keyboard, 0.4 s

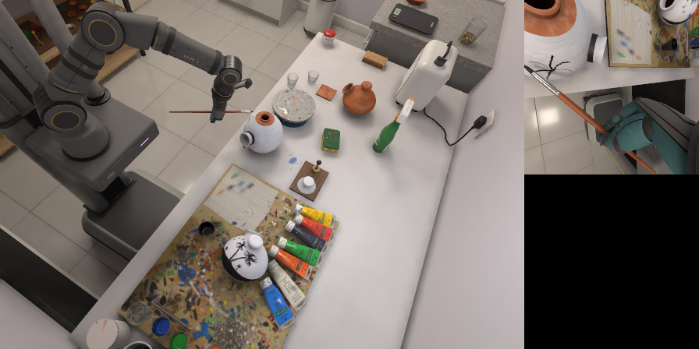R -103 752 673, -29 74 61, -14 59 -79, 7, tips 13 33 104, 18 50 105, 4 54 105. Base. Camera 1633, 7 87 49, 100 -8 0

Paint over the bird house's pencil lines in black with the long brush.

> f1 x2
